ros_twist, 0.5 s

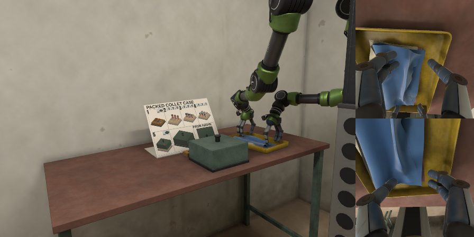R 365 -61 43, 0 2 -100, 0 -100 -2, 63, tips 0 -46 144, 12 35 146, -12 35 146. L 565 -66 43, 0 2 -100, -3 -100 -2, 61, tips 0 36 146, 12 -44 146, -12 -40 146. Base. Camera -560 1106 474, 84 -50 -20, -52 -85 -4

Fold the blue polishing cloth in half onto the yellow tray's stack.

right_twist: {linear: {x: 0.000, y: -0.002, z: 0.064}, angular: {x: -0.01, y: 0.01, z: 0.00}}
right_gripper: {position: 0.061}
right_thumb: {thumb_x: 0.000, thumb_y: 0.000, thumb_z: 0.000}
right_index: {index_x: 0.000, index_y: 0.005, index_z: 0.000}
right_middle: {middle_x: 0.000, middle_y: 0.005, middle_z: 0.000}
left_twist: {linear: {x: 0.001, y: -0.001, z: 0.064}, angular: {x: -0.02, y: 0.00, z: 0.00}}
left_gripper: {position: 0.064}
left_thumb: {thumb_x: 0.000, thumb_y: 0.005, thumb_z: 0.000}
left_index: {index_x: 0.000, index_y: 0.001, index_z: 0.002}
left_middle: {middle_x: 0.000, middle_y: -0.004, middle_z: 0.000}
cmd_vel: {linear: {x: 0.000, y: 0.000}, angular: {z: 0.000}}
